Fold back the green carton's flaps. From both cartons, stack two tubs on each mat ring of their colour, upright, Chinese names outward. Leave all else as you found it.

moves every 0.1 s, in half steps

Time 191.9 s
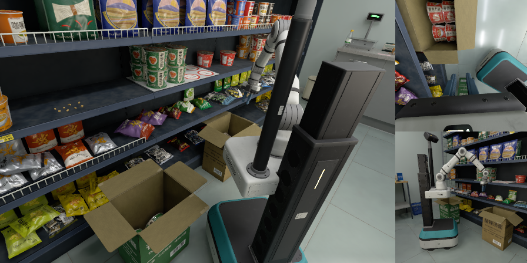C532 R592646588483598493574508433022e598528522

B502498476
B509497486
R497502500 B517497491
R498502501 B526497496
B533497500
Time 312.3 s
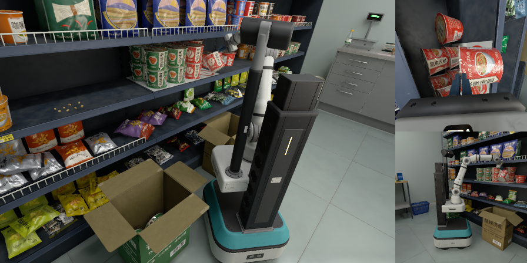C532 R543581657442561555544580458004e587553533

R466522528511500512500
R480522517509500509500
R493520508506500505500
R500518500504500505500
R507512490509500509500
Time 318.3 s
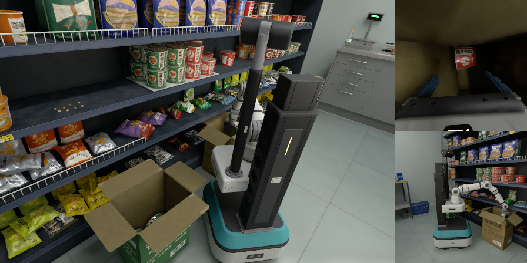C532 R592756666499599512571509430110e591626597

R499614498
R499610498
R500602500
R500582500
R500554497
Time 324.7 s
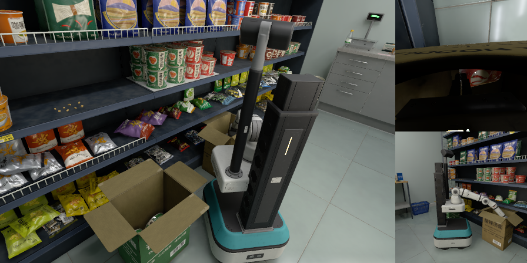C532 R594797669491599508573512433004e595677595

R501506494
R501496494
R501480492502500503500
R500456493507500510500
R501434492511500515500
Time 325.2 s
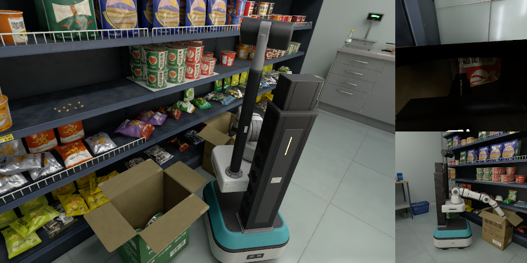C532 R594793667488599511573516433004e597668597

R505418489513500518500
R509406486515500517500
R509394489514500512500
R507388490509500509500
R501382492506500505500
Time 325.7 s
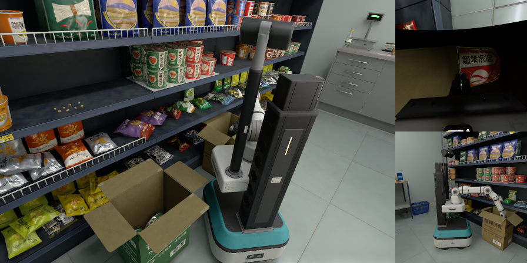C532 R596769664476595522570532436004e603638598

R500378493504500505500
R498374494
R498374497501500502500
R496374495501500502500
R496376495502500503500
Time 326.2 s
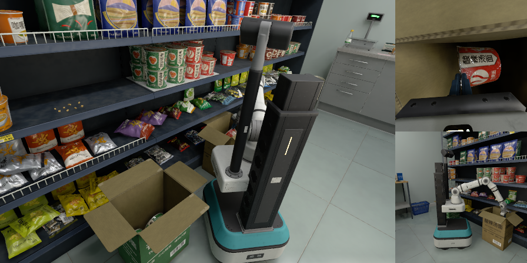C532 R596737663474593525569536437004e603609591

R499376496
R499376496502500503500
R498374494502500503500
R500374493504500505500
R504374492506498508500
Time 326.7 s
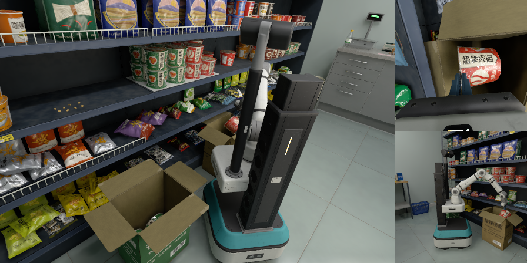C532 R595705661471592527567540438004e602587578

R507374490511500515500
R512374486517500520500
R515372484521500522500
R513370483521500522500
R504370485519500519500
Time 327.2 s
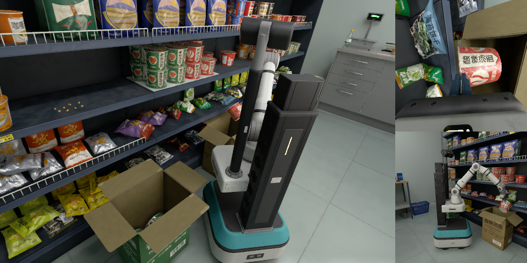C532 R598672657457581540559559445004e605570561

R490372483515500514500
R477372482509500509500
R467372479506500505500
R464372477504502502500
R460374475
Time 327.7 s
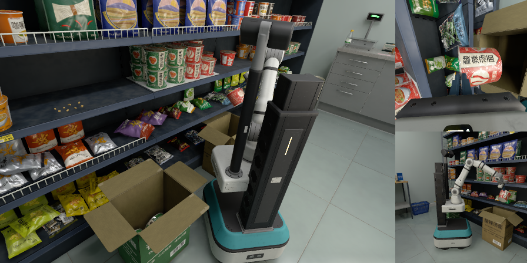C532 R592639652452574547554567450003e601557542

R458374473502502503500
R458376473
R458376473504502502500
R457376475504504502500
R456376477
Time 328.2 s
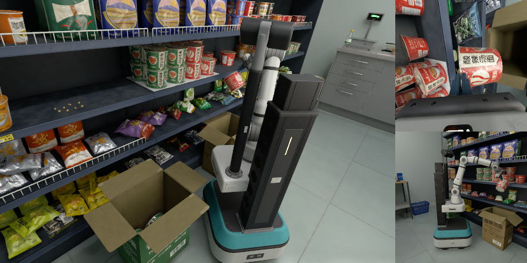C532 R581607645452572549552569449004e595551525

R456374480502502503500
R455376486505502504500
R452376493506502505500
R447376502506500505500
R442382512505498506500
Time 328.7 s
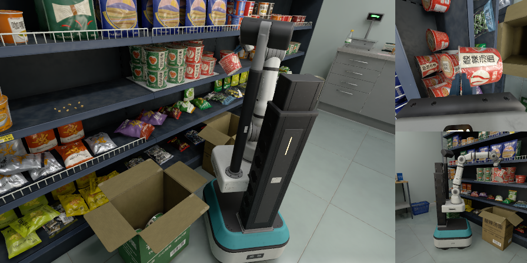C532 R569574642450569552549572451004e592549520

R439390522505496506500
R444408526505496506500
R453430527504496505500
R467456519
R481478511502498503500
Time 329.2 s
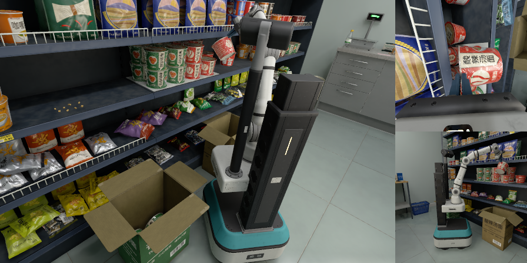C532 R556553647447567552548575454003e590553532

R494490505
hold
R500498500
hold
R497498500
R489502505505500504500
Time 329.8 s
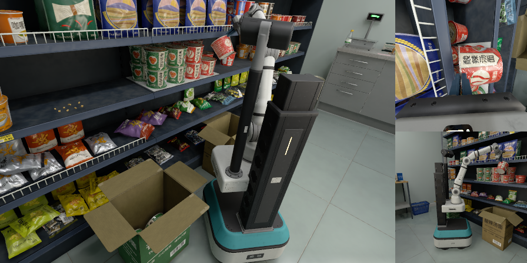C532 R555552648446566552547575454003e589553533

R479506513509500509500
R467512519515500517500
R460520524520500520500
R468524521517500517500
R481522514511502512500
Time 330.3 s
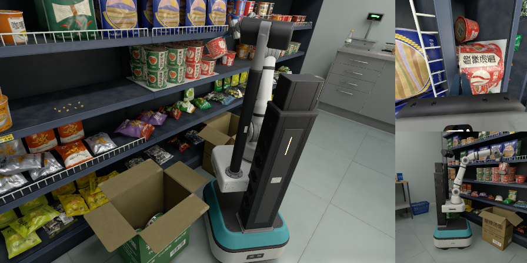C532 R547557653438551560537586465004e589552529

R491520509506500508500
R497518502504500505500
R507514492508500507500
R514516485511500512500
R521522477515498517500
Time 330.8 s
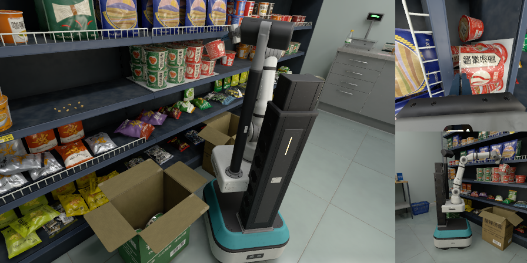C532 R547560652435541563530591472004e590550524

R526526474520498520500
R529530472521500522500
R529532472520500525500
R528530474521500522500
R523524481519502519500
